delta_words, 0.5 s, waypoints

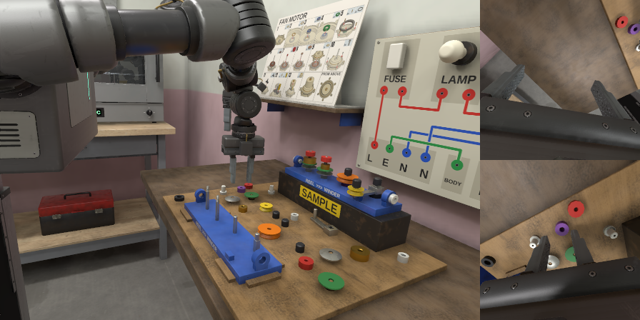R 16 261 786, 0 100 0, 97 1 23, 35. L -10 141 992, 0 100 0, -40 0 -92, 110. Camera 316, 1 26 97, 100 -5 0

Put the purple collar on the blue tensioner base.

R right 3 down 14 away 8 cw 1 L right 0
